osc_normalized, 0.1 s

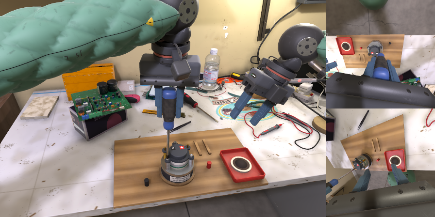R 628 -363 922, 15 40 -91, -33 -84 -42, 60. L 669 -150 992, 0 0 -100, 58 82 0, 29. Camera 342 65 1261, 71 -43 -56, -52 -86 1

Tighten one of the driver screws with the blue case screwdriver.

[0.000, 0.000, 0.000, 0.000, 0.000, 0.000, -0.09, -0.001, 0.002, 0.003, 0.001, 0.001, 0.316, 1.00]
